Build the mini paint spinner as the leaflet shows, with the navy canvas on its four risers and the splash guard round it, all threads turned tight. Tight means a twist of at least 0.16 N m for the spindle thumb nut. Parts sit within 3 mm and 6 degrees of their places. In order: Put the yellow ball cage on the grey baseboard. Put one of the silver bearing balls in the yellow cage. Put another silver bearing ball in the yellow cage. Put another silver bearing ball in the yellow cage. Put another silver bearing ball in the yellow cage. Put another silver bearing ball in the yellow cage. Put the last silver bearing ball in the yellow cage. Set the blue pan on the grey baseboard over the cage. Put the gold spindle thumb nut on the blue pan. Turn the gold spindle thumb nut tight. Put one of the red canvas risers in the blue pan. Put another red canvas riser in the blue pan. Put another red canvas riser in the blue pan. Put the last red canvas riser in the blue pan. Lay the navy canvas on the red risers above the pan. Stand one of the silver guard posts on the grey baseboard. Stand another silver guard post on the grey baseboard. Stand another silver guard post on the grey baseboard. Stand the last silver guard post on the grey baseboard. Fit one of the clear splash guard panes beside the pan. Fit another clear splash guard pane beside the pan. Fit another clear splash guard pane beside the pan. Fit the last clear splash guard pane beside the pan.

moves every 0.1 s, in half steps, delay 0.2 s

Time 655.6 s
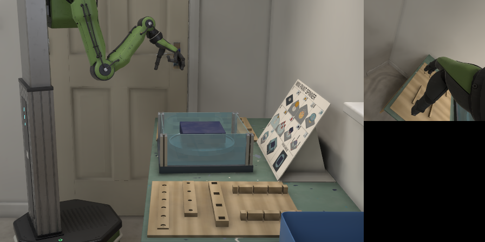C515 R483590826500600500598500520096t515488623i524606624m506606625r490540566e413588788

R494500505
hold
hold
R500500500
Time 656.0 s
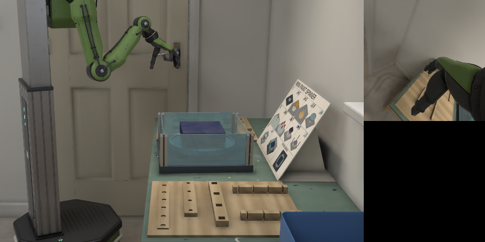C515 R479590829501600500596499528096t515488623i524606624m506606625r490540566e409589791

hold
hold
hold
hold
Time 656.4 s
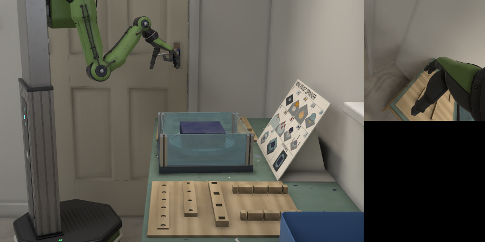C515 R479590829500600500596500528096t515488623i524606624m506606625r490540566e409589791

hold
hold
hold
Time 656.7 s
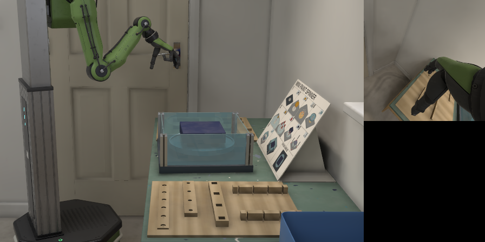C515 R479590829500600500596500528096t515488623i524606624m506606625r490540566e409589791

hold
hold
hold
hold
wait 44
done
